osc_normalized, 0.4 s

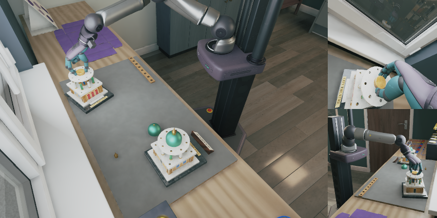R 756 -19 169, 0 0 -100, 100 5 0, 32, tips 15 22 125, 24 69 126, 6 70 125, -10 42 56, -22 42 51. Base. Camera 603 901 798, -18 -66 -73, -96 27 -1

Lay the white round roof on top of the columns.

[-0.002, -0.001, -0.056, 0.000, 0.000, 0.000, 0.63, 0.000, 0.000, 0.000, 0.000, 0.000, 0.000, 0.000, 0.000, 0.000, 0.000, 0.000, 0.000, 0.000, 0.000, 0.000, 0.000, 0.000, 0.000]
